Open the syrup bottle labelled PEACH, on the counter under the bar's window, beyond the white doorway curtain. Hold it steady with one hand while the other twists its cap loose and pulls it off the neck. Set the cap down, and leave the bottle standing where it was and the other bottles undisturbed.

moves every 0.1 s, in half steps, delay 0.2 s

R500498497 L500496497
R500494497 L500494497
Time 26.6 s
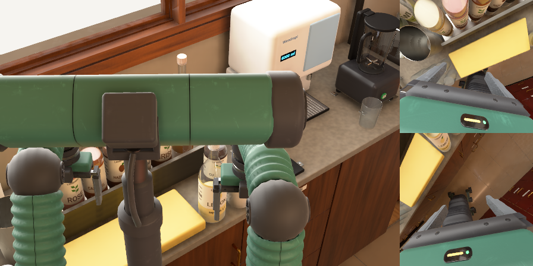C540 R528746463500600500600500497110e532656388 L424762490500600500600500498110e432666417

R500484497e500488503 L500484497e500488503
R500472497e500474503 L500472497e500474503
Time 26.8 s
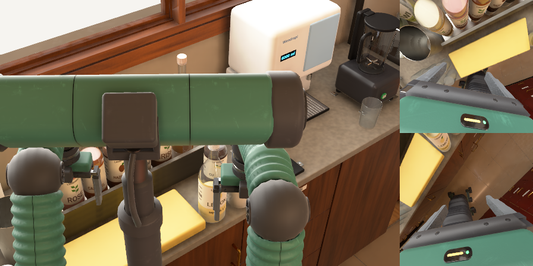C540 R528746463500600500600500497110e532656388 L424762490500600500600500498110e432666417

R500460497e500462503 L501460499e500462503
R500450497e500458503 L500450497e500458503
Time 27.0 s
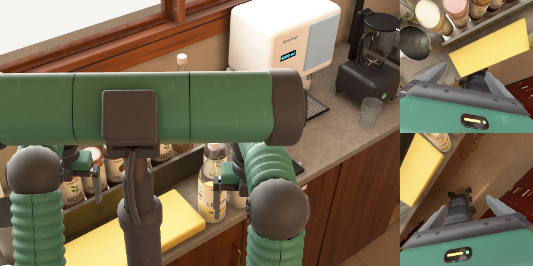C540 R528744463500600500600500497110e532653388 L424759490500600500600500498110e432663417

R501440499e500456500 L500440497e500454500
R501446499e499456501 L500446497e500456500
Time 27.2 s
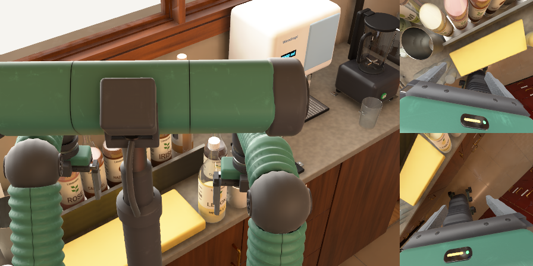C540 R528739463500600500600500497110e532649388 L424754490500600500600500498110e432659417

R500454497e500458503 L501454499e500458503
R500456497e500458503 L501456499e500460503
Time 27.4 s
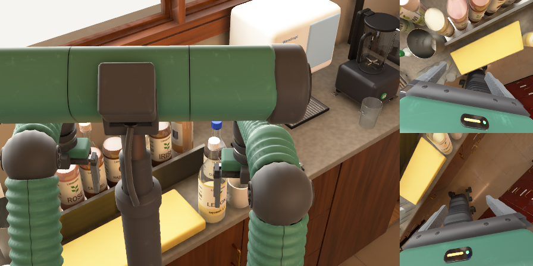C540 R528733464500600500600500497110e532644388 L424749490500600500600500498110e432654417

R503456497e500458503 L500454497e500460503
R500454497e500458503 L500454497e501458501
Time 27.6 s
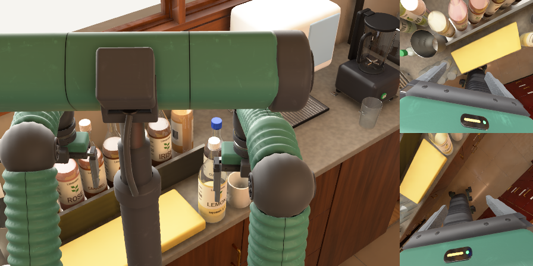C540 R528728464500600500600500497110e532639388 L424744490500600500600500498110e432649417

R500454497e500458503 L500454497e500458503
R500456497e500458503 L500456497e500458503
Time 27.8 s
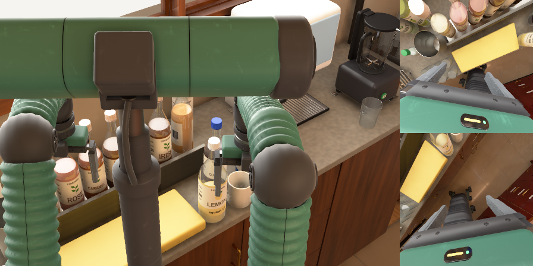C540 R528724464500600500600500497110e532635388 L424740490500600500600500498110e433645417

R500458497e500458503 L500458497e500460503
R500456497e500458503 L501456499e500460503
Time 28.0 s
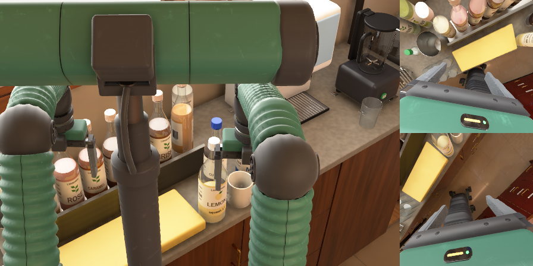C540 R528719464500600500600500497110e532630388 L423735490500600500600500498110e432640417

R500456497e500458503 L501456499e500460503
R500456497e500458503 L500456497e500458503
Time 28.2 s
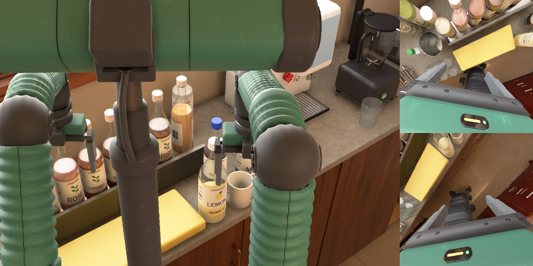C540 R528716463500600500600500497110e532628388 L423732490500600500600500498110e433638417

R501458496e500458503 L501456496e500458503
R501464496e500458506 L501462496e499460504
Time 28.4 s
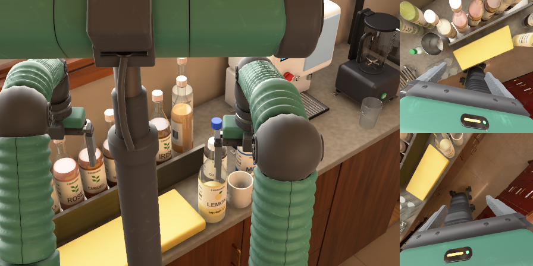C540 R528710464500600500600500497110e532622388 L424726490500600500600500498110e433631417

R500474497e499466507 L500474497e500468506
hold
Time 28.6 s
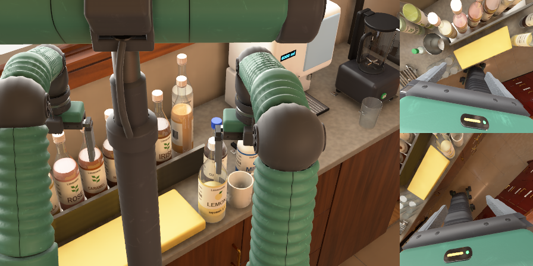C540 R528707463500600500600500497110e532617388 L424722490500600500600500498110e432627417

hold
hold
